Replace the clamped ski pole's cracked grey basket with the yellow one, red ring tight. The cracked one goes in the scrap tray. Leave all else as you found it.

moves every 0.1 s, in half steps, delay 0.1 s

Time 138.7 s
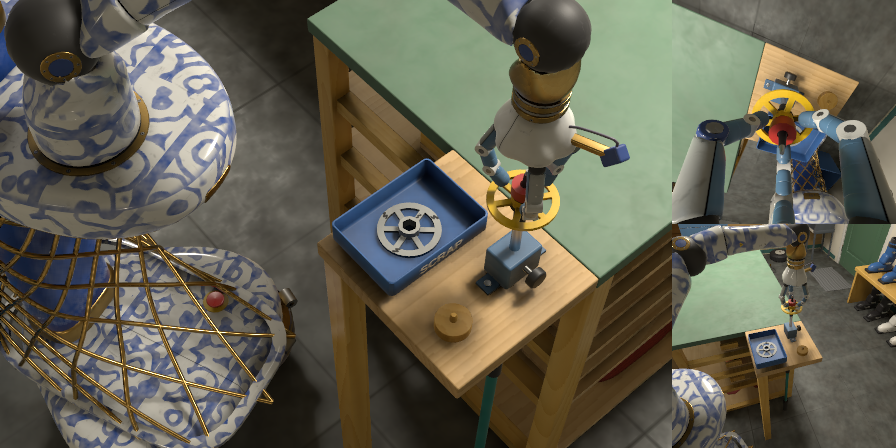C556 R542746426500600500418500443041t500472647i524514646m475514646e482688482

R500500500499392498500
R500500500499392498500
R500498500500392500500
R499498498500392500500
R499500498500392497500
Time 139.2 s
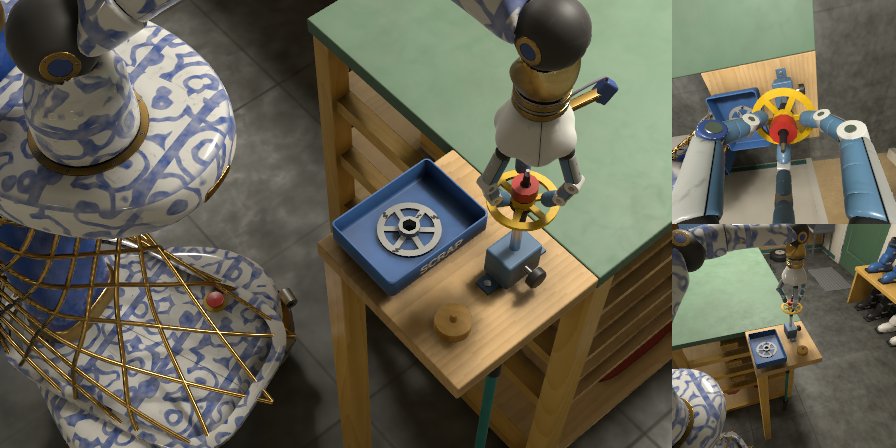C556 R542746426500600500507500400042t500471646i525515647m475514646e481684481

R500498500500392497500
R500498500500392500500
R500500500498392501500
R500500500499392498500
R500498500500392497500
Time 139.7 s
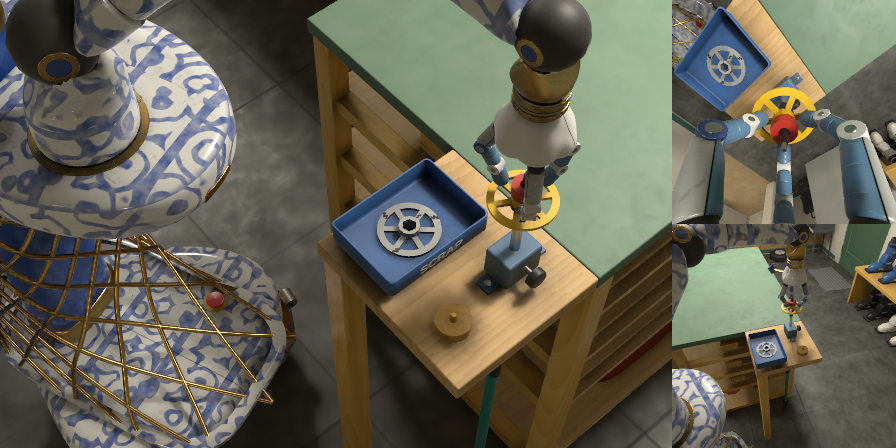C556 R542747426500600500589500455042t500471646i525515647m475514646e479679478

R498498501500392500500
R500498500500392500500
R500500500499392498500
R500498500499392498500e496492498
R500498503499396498500t500503500i498498500m502499500
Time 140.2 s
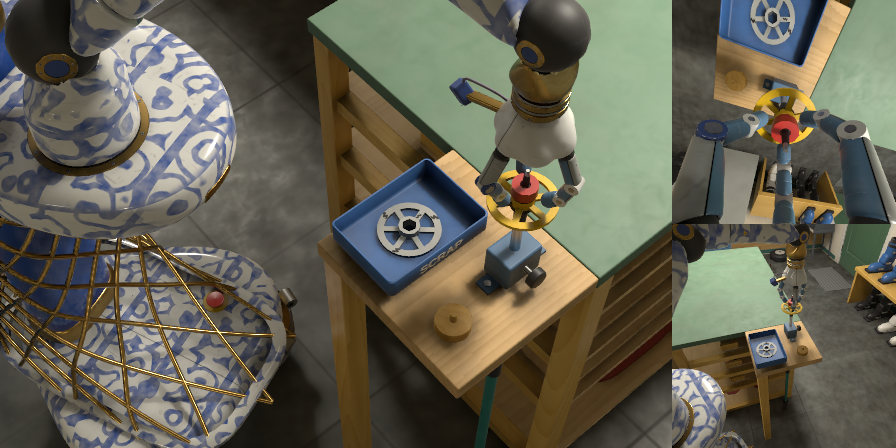C556 R542746426500600500584500554042t500471646i525515647m475514646e476675475

R501500502500420500500t500508500i493496500m507497500e498500501
R499500498500448500500t500506500i495497500m505497500
R500500500500472500500t500508497i489494495m510494496
R500500500500486500500t500502500i498499500m501499500
Rt500501500i498499500m501500500
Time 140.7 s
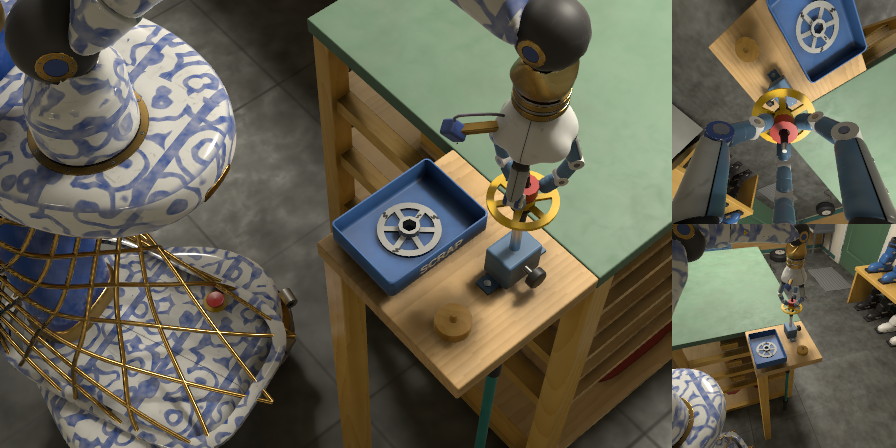C556 R542746426500600500543500591028t500478646i519511646m481511645e476674475

Rt500513495i484490492m516492493
Rt500525487i470482479m530484481
Rt500529482i465479471m535480473
R500498500500508500500i465479472
R500498500500544500500m533481474
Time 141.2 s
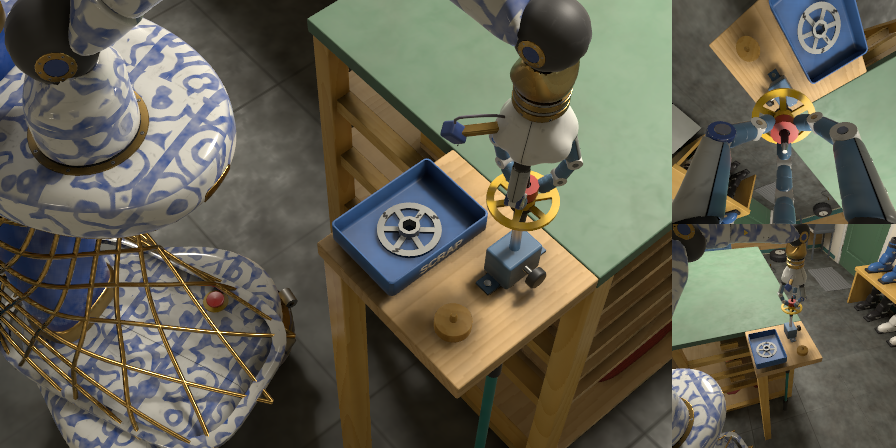C556 R542746426500600500542500591024t500480645i518511646m483510645e476674474

R500498500500584500500
R498498501500604500500
R500498500501608502500
R500498500501606502500
R500498500501606502500
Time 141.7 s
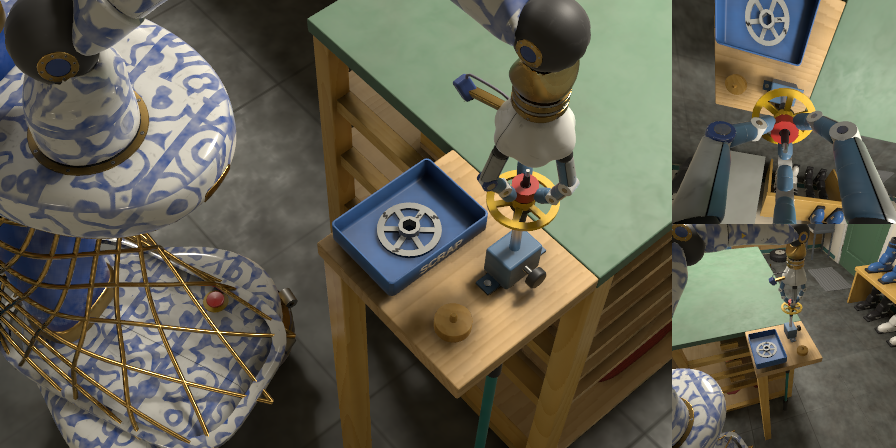C556 R542746426500600500596500529024t500480645i519509646m484511645e478678477

R500498500501608502500i464482472m531479475
R500498500501608502500
R500498500498606501500
R500498500498606501500
R500498500500606500500
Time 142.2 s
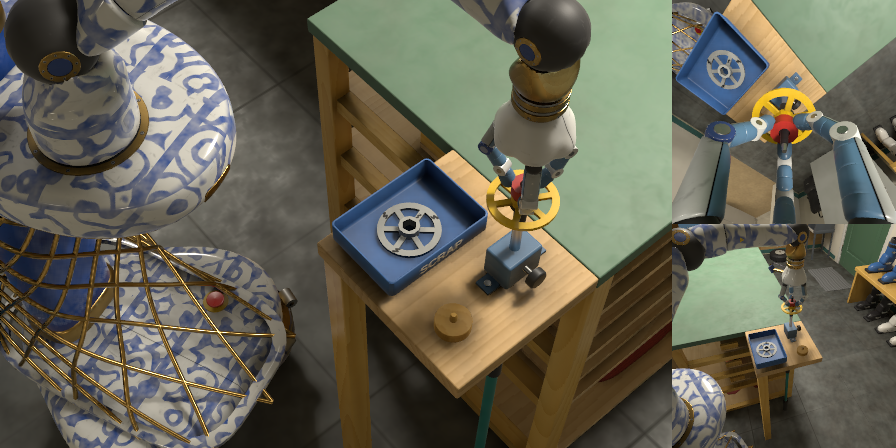C556 R541747426500600499575500434024t500480645i518510645m483510645e480683481

R500500497501606502500
R500500497501608502500
R500498497500608500500
R499498498500606500500
R500498497500606500500
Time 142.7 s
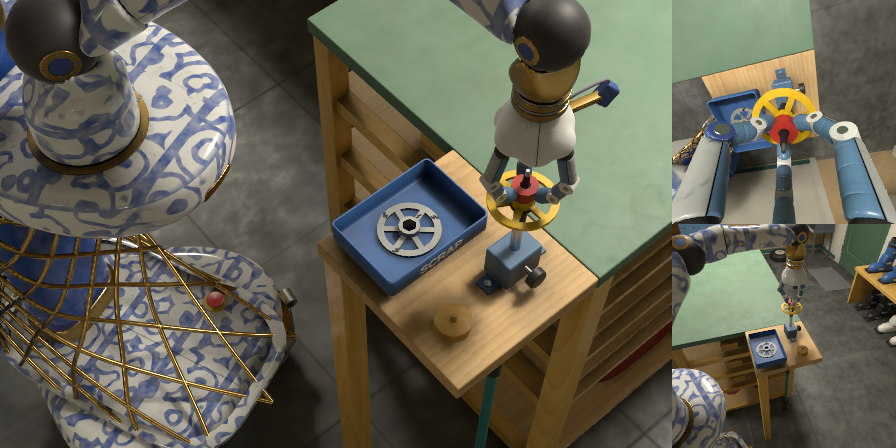C556 R541747426500600500483500402024t500480645i518510645m483510645e482687482

R500500497501608502500
R500498497501608502500
R500498497500606500500
R500498497500606500500i465482474m531480475e501504502
R500498497500608500500
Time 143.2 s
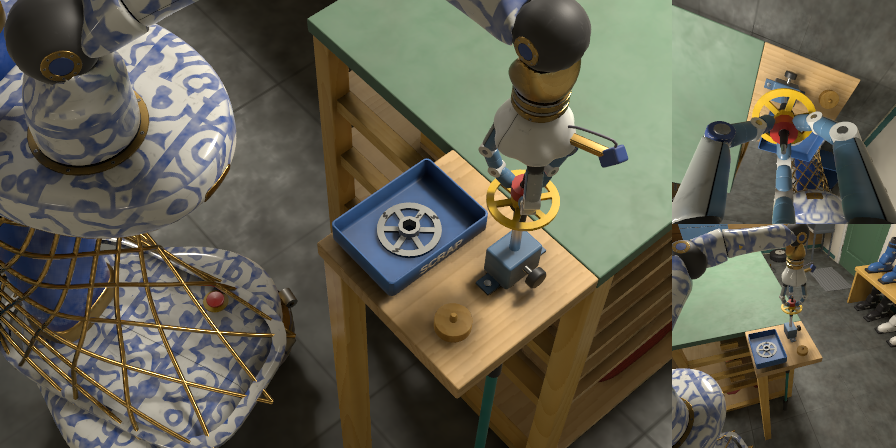C556 R542747426500600500407500463024t500480645i518510645m483510645e483691483

R499500496501608502500
R498498497501608502500
R498498497500600503500t500521489i473485482m526484483
R499498498498560501500t500508497i490494496m510494496
R500498497500514500500t500499500i501500500m500501500
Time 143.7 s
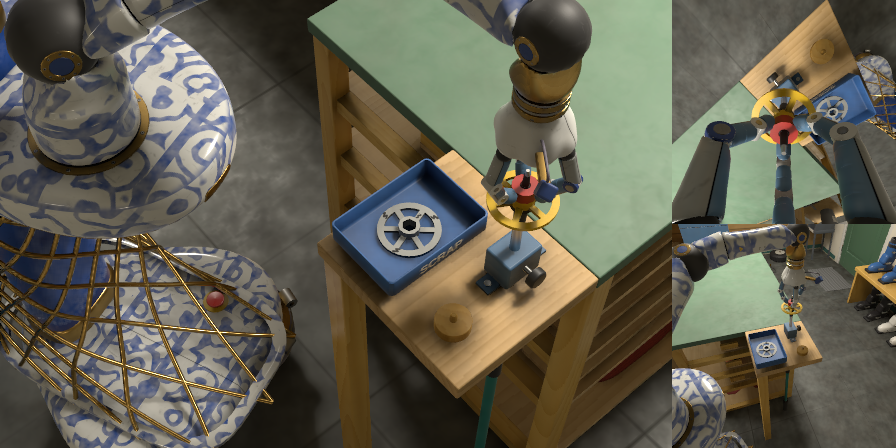C556 R542747426500600500416500555025t500480645i517511645m482510645e484693484

R499500498500484500500t500499500i501500500m499500500
R499500498500466500500t500499499i501501499m499500499
R499500498500438500500t500498499i502500499m500501499
R499500498499412498500t500497500i503501500m498502500
R499500498499400498500t500496500m499502500
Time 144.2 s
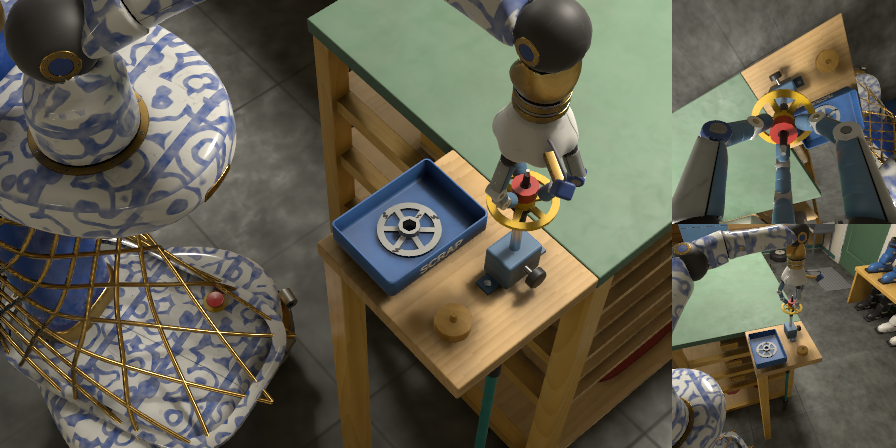C556 R542747426500600500403500524032t500476645i520512645m478511646e484692483

R500500500500398500500t500498500
R500498500500400500500t500498500i502501500m498501500
R500498500500400497500t500498501i503501501m498501501
R498500501500400497500i503501501m498501501
R500500500499400498500i502501501m498501501
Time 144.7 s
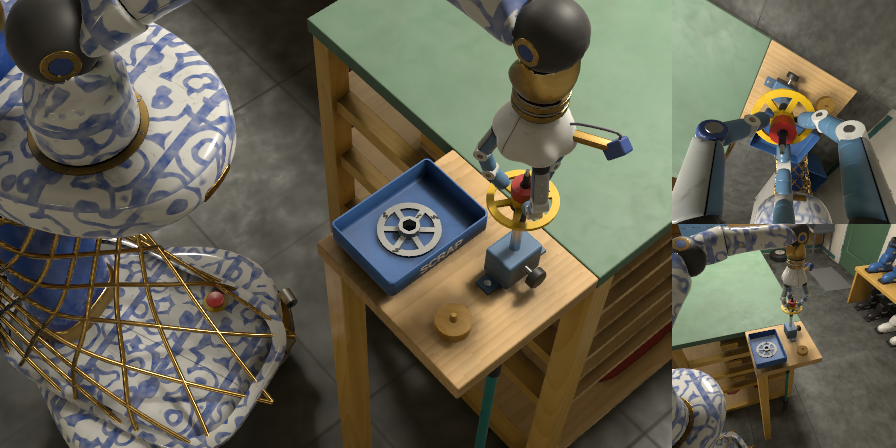C556 R541747426500600500425500434039t500472646i523513646m476513646e483689483

R500500500500400500500m499501500
R500498500500400500500t500499500
R500498500499400498500
R500498500499400498500
R500500500500400500500
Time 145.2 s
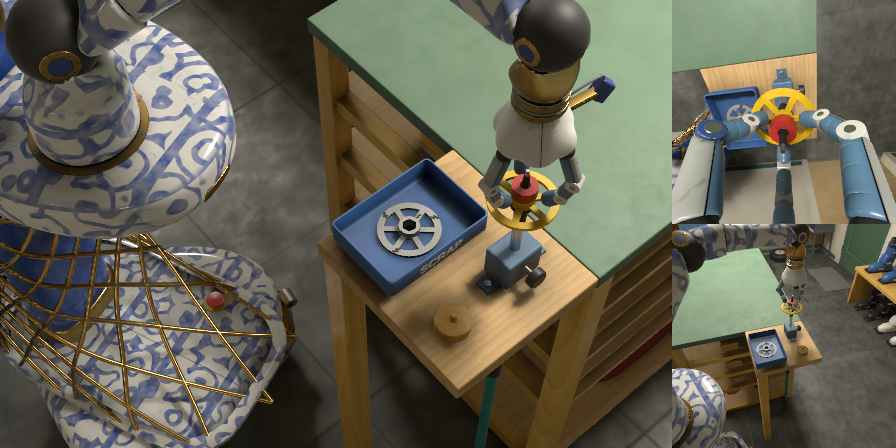C556 R542747426500600500511500401042t500471646i525514647m475514646e481684481

R500500500500400500500
R500498500499400498500
R500498500499400498500
R498498501500400500500
R500500500500400500500
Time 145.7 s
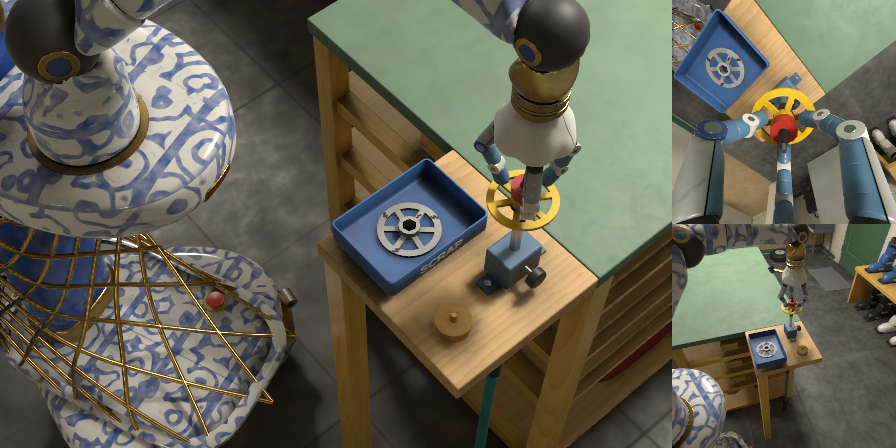C556 R542747426500600500588500452042t500471646i525514647m475514646e479680479

R500500500500400500500
R499498498500400500500
R500498500499400498500
R500498500499400498500
R498500501500400500500e497492492
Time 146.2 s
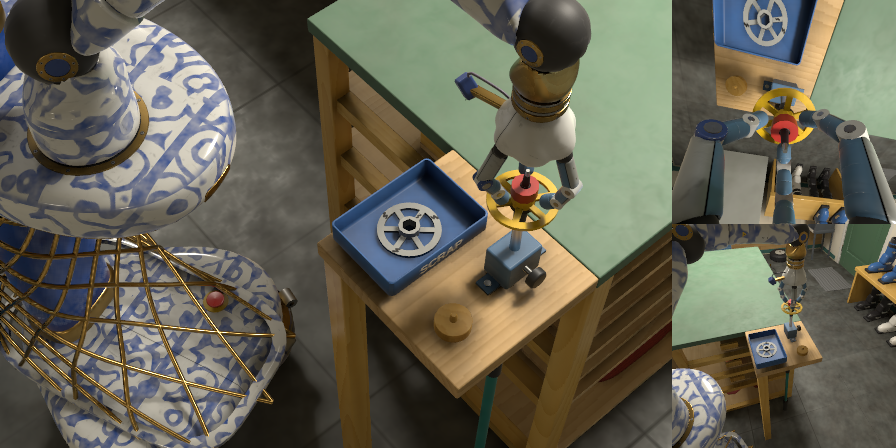C556 R542747426500600500589500545042t500471646i525514647m475514646e477676476

R500500500500404500500t500502500i497499500m502499500
R500500500499426498500t500508500i492496500m507496500
R500498500500450500500t500506500i498499499m505497500e502506506
R500498500500470500500t500508498i489494496m511494496
R501500502500486500500t500517492i477486486m523487487
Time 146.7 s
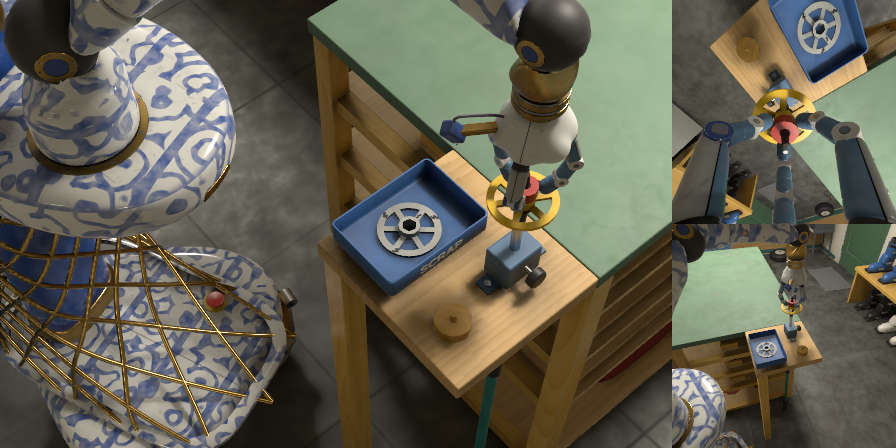C556 R541747426500600500540500592031t500477646i520512646m480511647e477675475

Rt500524486i468481478m531483478
R499498498500498500500m530484479
R499498498t500523488
Rt500520490i473484482m527486483
Rt500517491i475485484m524487485
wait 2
R499496498
hold
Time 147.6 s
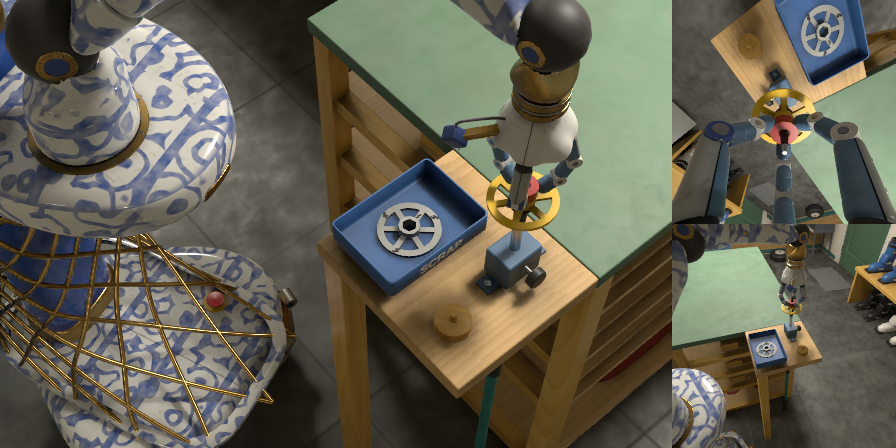C556 R542747426500600500536500593025t500480645i518511645m482510645e477675475

Rt500519490i473484482m526486483
Rt500522488i470482479m529484480
Rt500525486i467480475m532482476
R499496498500524500500t500526485i466480473m533481474
R499496498500568500500
R499496498500598500500
R499496498500608500500
R499496498501608502500
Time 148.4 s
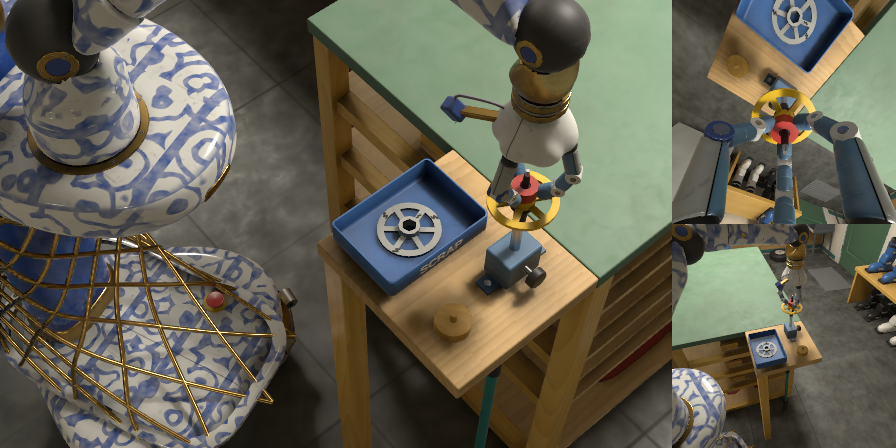C556 R542747426500600500579500561025t500480645i519510645m483510645e478677477

R499498498501608502500
R499496498501608502500
R499496498501606502500i464482473m531480476
R499498498500606500500
R499498498498608501500
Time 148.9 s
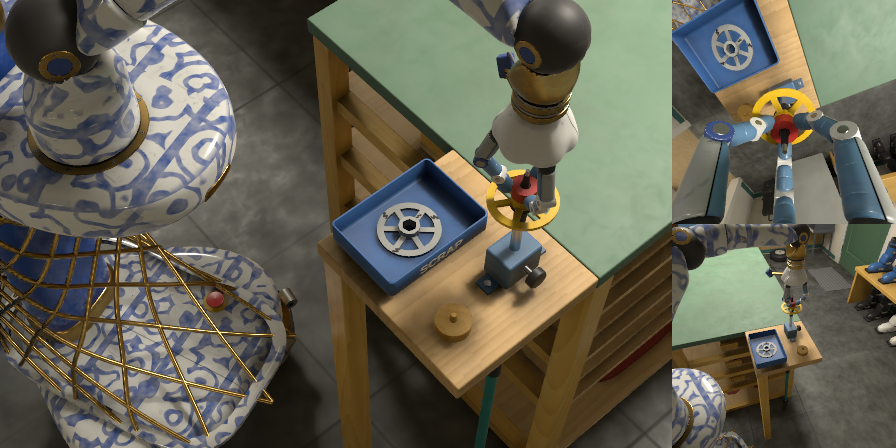C556 R542747426500600500594500465024t500480645i519509645m484510645e480682480

R499496498501608502500
R499498498501606502500
R499498498500606500500
R499498498500608500500
R500498497501608502500
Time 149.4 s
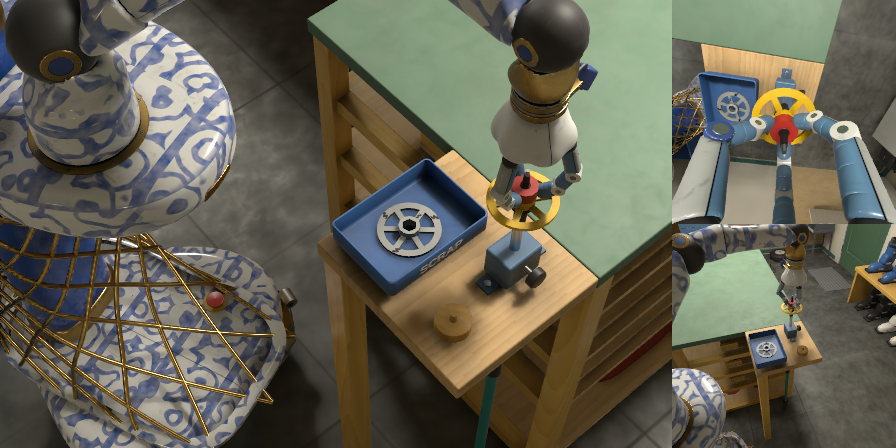C556 R541747426500600500518500402024t500479645i519509645m483510645e482686482

R500498497501606502500
R500498497501606502500
R500498497500608500500
R500498497500608500500
R500498497501606502500e500502497
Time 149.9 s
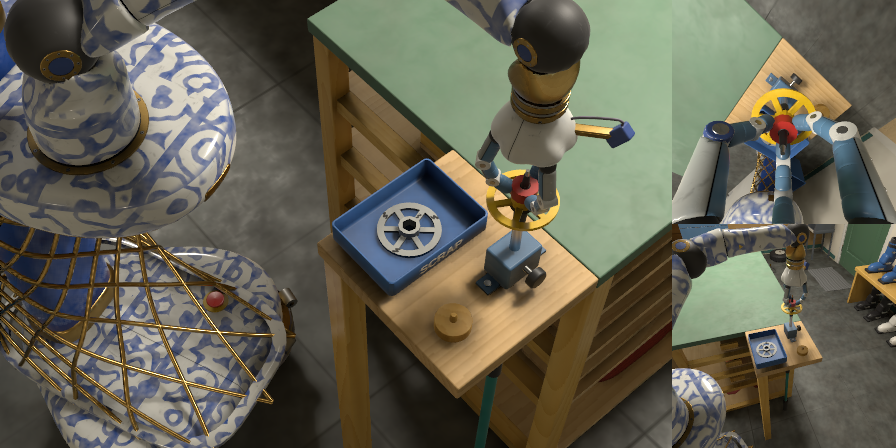C556 R541747426500600500426500433024t500479645i518509645m482509645e483690483

R499498496501606502500
R499498496500608500500i465483474m532480475
R500498497500608500500
R499498496501608502500
R499498496501582502500t500514493i481489489m519489489
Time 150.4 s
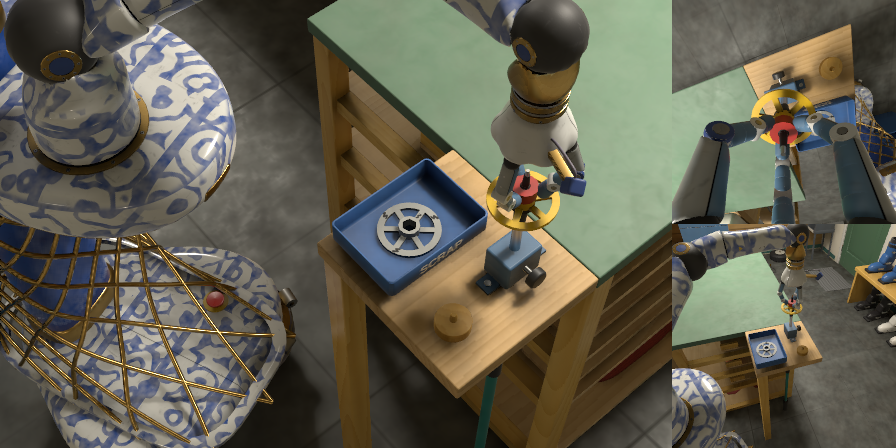C556 R541747426500600500404500529025t500480645i516511645m481508645e484692484

Rt500499500i500499500m501500500
R499498498500498500500i502499500m501501500
R499498498500476500500t500498500i502500500m500501500
R499500498500450500500t500498500i502500500
R499500498499418498500t500498500i502500500m500501499
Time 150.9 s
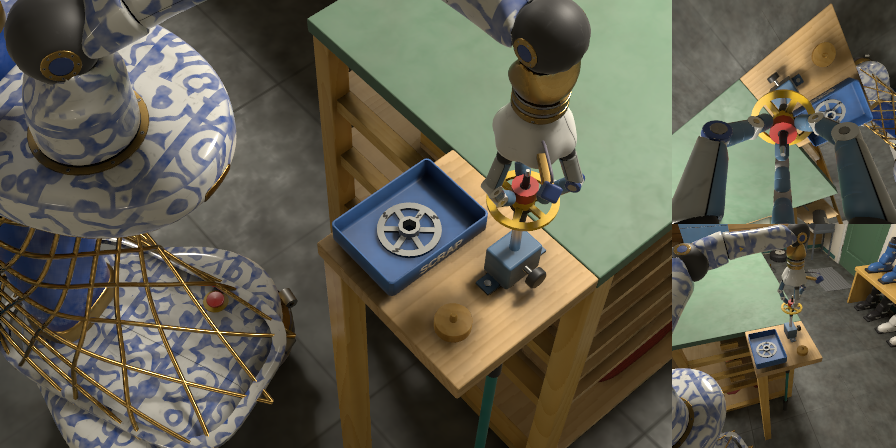C556 R541747426500600500409500541030t500477645i519512646m478510647e484693484

R500500500499398498500t500497500i503501500m500502499
R500500500499392498500t500499500
R500498500499392498500
R500498500500392500500t500499500i502501500m498502500
R500500500500392500500t500498501i503501501
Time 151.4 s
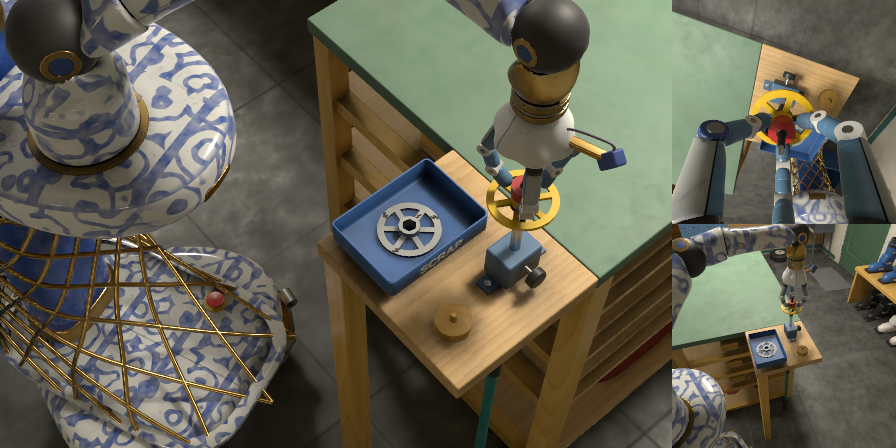C556 R541747426500600500415500448035t500475645i521513646m478512646e483689483

R500500500499392498500m498502501
R498498501499392498500t500498501i502501501
R498498501500392500500
R500500500500394500500i501501500
R500500500502394499500t500499500m500501500
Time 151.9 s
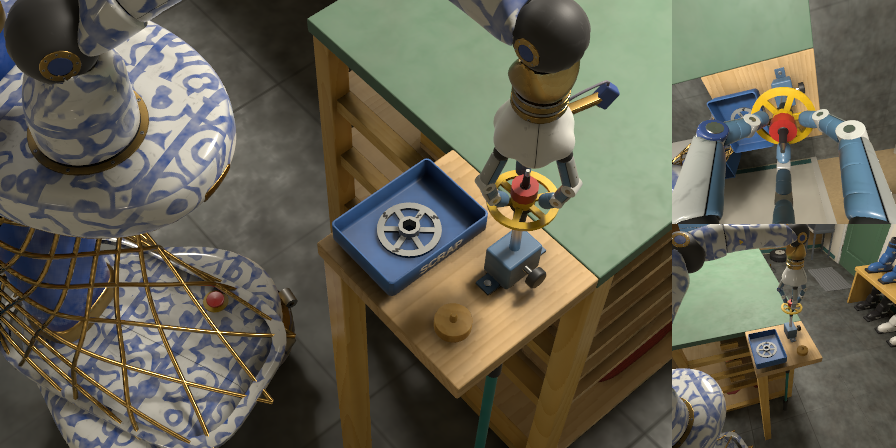C556 R541747426500600500501500400040t500472646i524514647m475514647e481685482

R500498500499392498500
R500498500499392498500
R500498500500392500500
R500500500500392500500
R500500500499392498500
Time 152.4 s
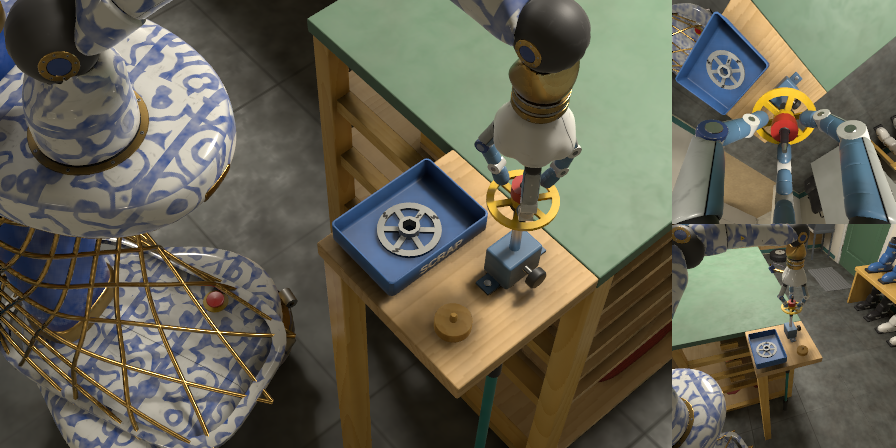C556 R541747426500600500586500450042t500471646i525515647m475515647e479681479

R500498500499394498500
R500498500500394500500
R500500500500392500500
R500498500500392500500
R498498501499392498500e495490494
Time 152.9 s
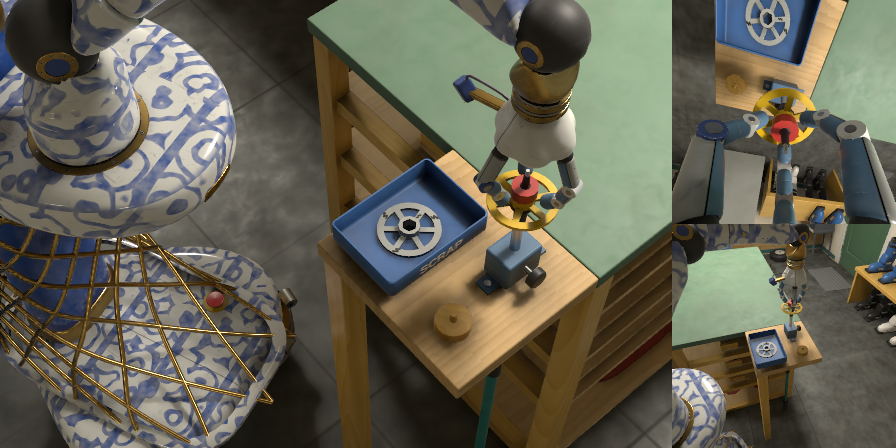C556 R541747426500600500588500548042t500471646i525515647m475515647e477676476

R500500500499392498500
R500500500500392500500e498502501
R500500500500408500500t500505500i495497500m505497500
R498500501500436500500t500511500i491494500m509494500
R498498501499460498500t500507498i491494497m509494497
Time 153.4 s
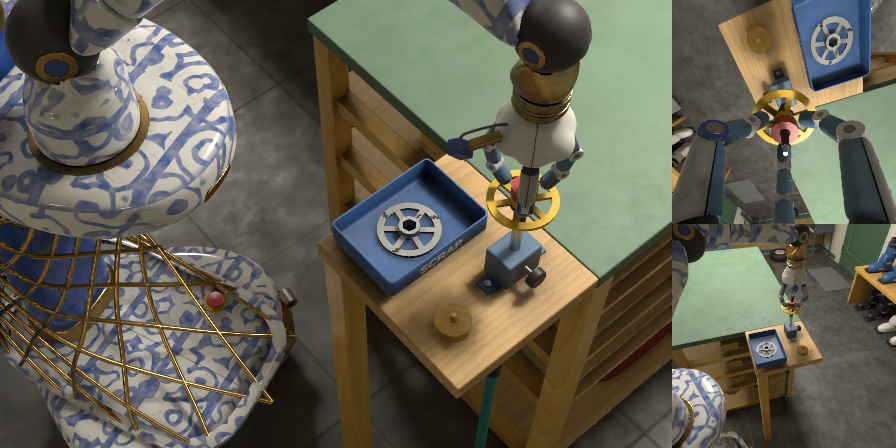C556 R542747426500600500513500599036t500474647i523513647m478513647e477675475

R500498500500480500500t500501500i499499500m501499500
R500500500500492500500t500507498i491495496m511495496
Rt500520491i477487486m525487486
R499498498t500529483i465480473m536481473
Rt500530482i464479472m537480471
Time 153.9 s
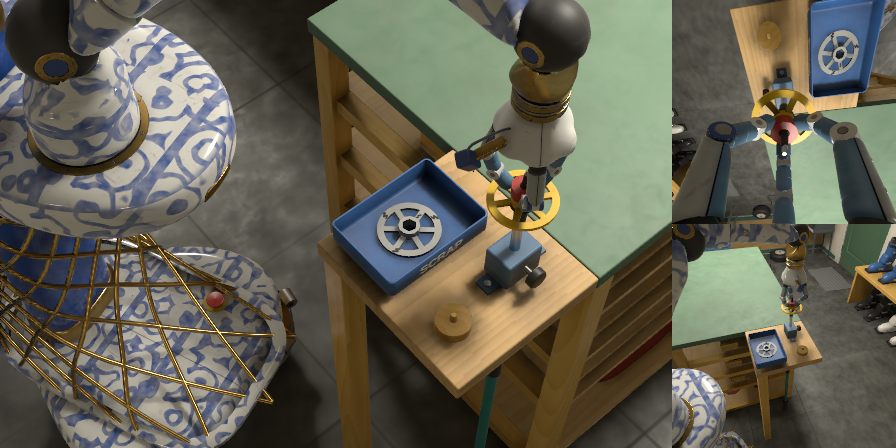C556 R541747426500600500498500600025t500480646i518511646m481510646e476674474

Rt500526484i467480475m534481474
R500498500500522500500t500520490i473484483m528484482
R500498500500564500500i474484483m527485482
R500498500501594502500i473485483
R499498498501602502500t500523488i469483479m529481479
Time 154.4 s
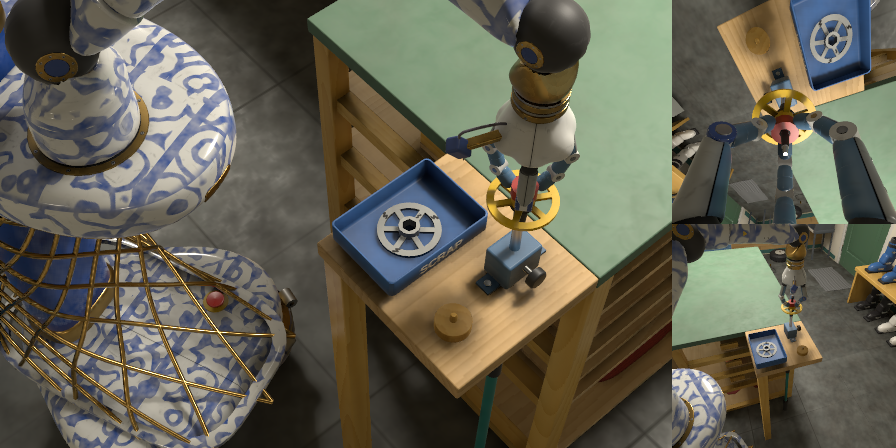C556 R542747426500600500530500595025t500481646i519509646m483511646e477675475

R499498498500602500500t500526485i466482475m532480476
R499498498500602500500t500528483i462481471m534478472
R499498498501602502500
R499498498501602502500
R499498498500602500500
